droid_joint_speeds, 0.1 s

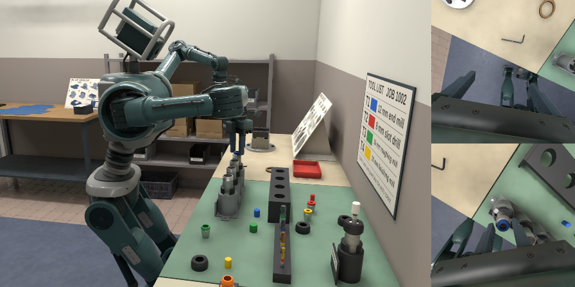R joints 100 23 -95 107 -82 86 45, 396 -38 141, 0 0 -100, 61 -79 0, 35. L joints -27 127 42 126 122 -79 54, 341 239 231, 0 0 -100, 0 -100 0, 110. Torso joints 395. Base. Camera 286 -1251 512, 2 96 -27, 100 -3 0

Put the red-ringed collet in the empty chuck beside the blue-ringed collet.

[0.12, 0.03, 0.11, -0.07, 0.15, 0.14, -0.08, 0.68, 0.00, 0.00, 0.00, 0.01, 0.00, 0.00, 0.00, 0.00, 0.001, 0.000, 0.000, 0.00]
